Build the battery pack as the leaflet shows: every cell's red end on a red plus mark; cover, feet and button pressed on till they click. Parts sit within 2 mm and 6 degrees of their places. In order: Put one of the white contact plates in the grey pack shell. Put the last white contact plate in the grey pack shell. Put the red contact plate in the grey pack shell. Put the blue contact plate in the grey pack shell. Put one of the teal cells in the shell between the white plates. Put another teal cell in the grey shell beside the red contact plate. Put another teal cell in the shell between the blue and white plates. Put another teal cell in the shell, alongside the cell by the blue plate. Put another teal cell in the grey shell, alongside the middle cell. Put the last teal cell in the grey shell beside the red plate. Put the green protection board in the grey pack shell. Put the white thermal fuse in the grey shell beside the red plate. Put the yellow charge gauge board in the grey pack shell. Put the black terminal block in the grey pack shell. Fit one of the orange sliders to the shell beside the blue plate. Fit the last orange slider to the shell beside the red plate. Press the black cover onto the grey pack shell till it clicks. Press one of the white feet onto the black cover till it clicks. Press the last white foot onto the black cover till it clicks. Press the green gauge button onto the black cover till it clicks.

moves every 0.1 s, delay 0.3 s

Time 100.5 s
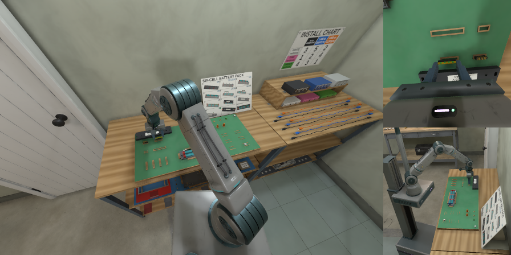C549 R445668378501600499404501473044e490555326

R556494493
R557495492
R557497492
R557499492
R556501493
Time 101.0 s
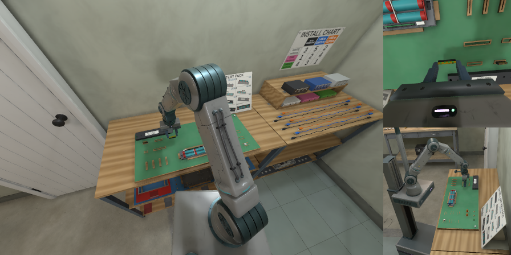C549 R473662374500600499404500473044e508540320

R556502493
R556504492
R554507492
R547509494
R539511495
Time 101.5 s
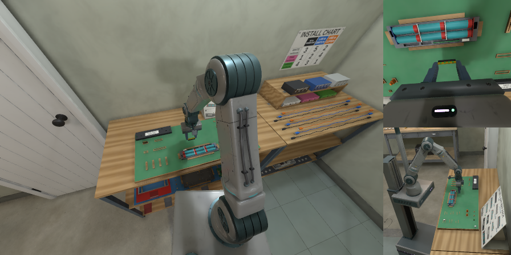C549 R499662370500600499404500473044e519536317

R526512497
R515511498
R506507499
hold
hold
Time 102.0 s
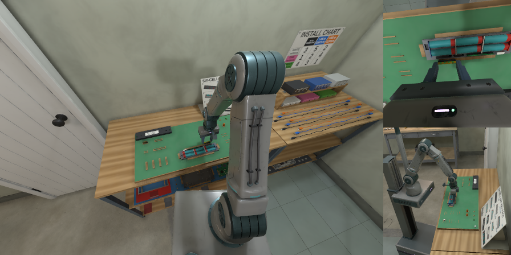C549 R522667367500600499404500473044e529535318

R500500500
hold
R500502500
R500504500
R500505500
R500505500
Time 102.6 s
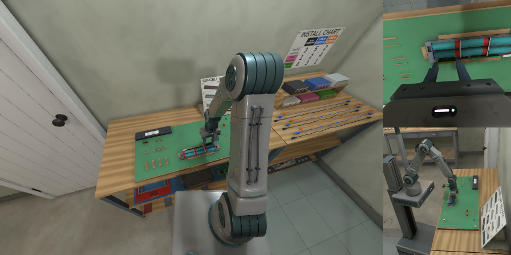C549 R523669366500600499404500473044e530536319

R500504500
R500503500
R500504500
R500505500
R500505500
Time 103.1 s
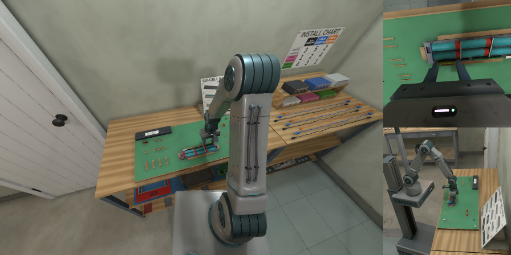C549 R523671366500600499404500473044e530537321

hold
hold
hold
R500500500500500500510
R500500500500500500509
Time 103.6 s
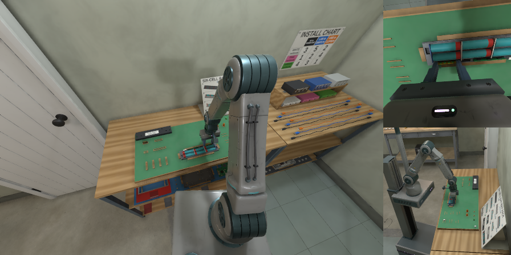C549 R523673366500600499404500473044e529538322

hold
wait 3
R501495500
R499489500
R492485500
R482485501
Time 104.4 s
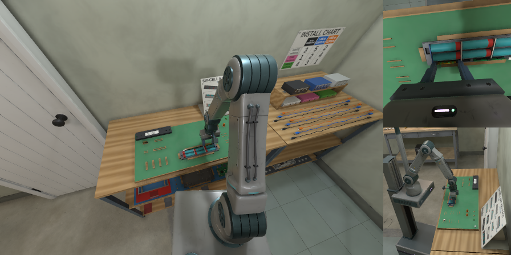C549 R523673366500600499404500473053e529538322

R469487501
R459489502500500500488
R451491502
R448493502
R446495502
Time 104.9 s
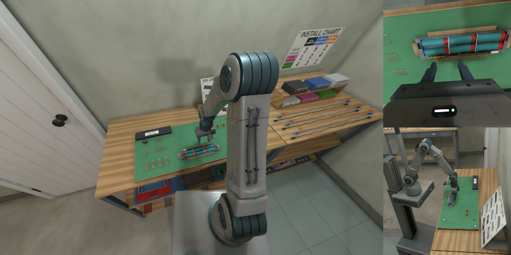C549 R514666367500600499404500473053e526535318

R446497502
R446498502
R446498502
R446499502
R446500503
